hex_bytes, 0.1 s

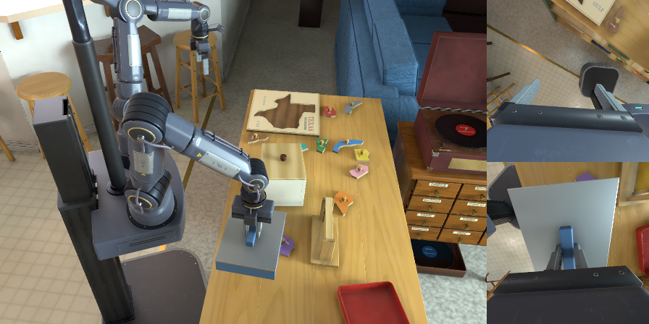R 28 956 805, 0 100 1, 98 0 -21, 22. L -170 850 1612, 0 100 0, 31 0 -95, 110. Base. Camera 1145, 0 65 76, 100 0 0

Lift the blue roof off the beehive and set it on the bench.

70B7EE89B80180C820FEF804802801800800800000800800800
